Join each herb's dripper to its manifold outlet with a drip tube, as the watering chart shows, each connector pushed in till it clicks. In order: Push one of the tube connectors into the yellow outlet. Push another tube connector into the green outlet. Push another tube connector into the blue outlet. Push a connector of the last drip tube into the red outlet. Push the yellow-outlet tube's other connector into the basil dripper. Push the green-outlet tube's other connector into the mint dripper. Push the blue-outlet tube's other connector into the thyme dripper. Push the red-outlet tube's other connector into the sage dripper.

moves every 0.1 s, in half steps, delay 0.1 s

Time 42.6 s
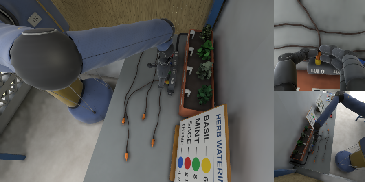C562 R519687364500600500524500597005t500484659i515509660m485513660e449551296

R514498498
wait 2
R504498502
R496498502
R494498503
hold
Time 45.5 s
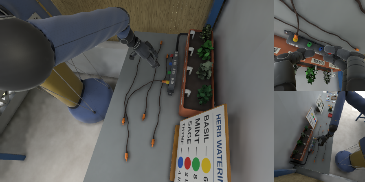C562 R511667394561579509472511595025t500476658i515523660m485523660e443541293

R512496605477458477500e549504575
R519498609475458489500e546494585
R521500606472458499500e541484592
R524500602471458511500e536476596
R527502595468460522500e530468601
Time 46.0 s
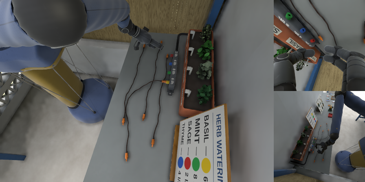C562 R517667422561578515439534571025t500476658i515523660m485523660e456537318

R526504585470462532500e526474604
R523506578469462540500e525482606
R522508568471464544500e525492610
R521516562473464547500e526504620
R519524554477468547500e527518624
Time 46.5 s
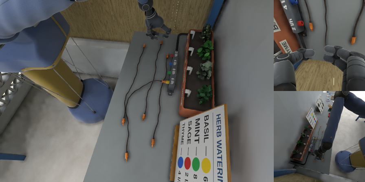C562 R523670442524597507408520535025t500476658i515523660m485523660e463533349

R513532545483474542500e524530620
R508532529489484527500
R502530516494492515500
R498518504
hold
